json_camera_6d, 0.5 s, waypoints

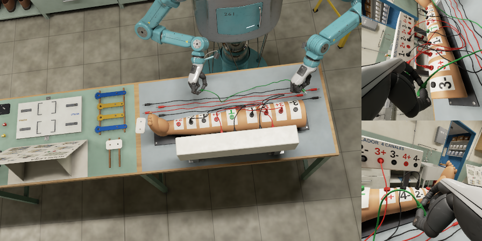R 98 -134 1793, 37 73 57, -67 64 -38, 1, tips 18 35 106, 18 58 107, 7 44 66. L 525 -132 1652, 36 58 73, 79 -61 9, 1, tips 18 -34 106, 19 -57 107, 7 -44 66. Base. Camera 1808, -13 -31 -94
{"right": {"position": [0.098, -0.134, 1.793], "rotation": [0.646, 0.246, -0.723, -0.671, 0.635, -0.383], "gripper": 0.001, "thumb": [0.018, 0.035, 0.106], "index": [0.018, 0.058, 0.107], "middle": [0.007, 0.044, 0.066]}, "left": {"position": [0.525, -0.132, 1.652], "rotation": [-0.498, -0.544, 0.676, 0.789, -0.607, 0.093], "gripper": 0.001, "thumb": [0.018, -0.034, 0.106], "index": [0.019, -0.057, 0.107], "middle": [0.007, -0.044, 0.066]}, "base": [0.000, 0.000, 0.000]}

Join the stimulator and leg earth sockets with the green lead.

{"right": {"position": [0.153, -0.120, 1.739], "rotation": [0.351, 0.167, -0.921, -0.825, 0.521, -0.220], "gripper": 0.000, "thumb": [0.018, 0.037, 0.105], "index": [0.019, 0.055, 0.105], "middle": [0.007, 0.044, 0.065]}, "left": {"position": [0.470, -0.075, 1.599], "rotation": [-0.257, -0.681, 0.686, 0.932, -0.362, -0.009], "gripper": 0.000, "thumb": [0.018, -0.041, 0.103], "index": [0.019, -0.051, 0.105], "middle": [0.007, -0.045, 0.064]}, "base": [0.000, 0.000, 0.000]}
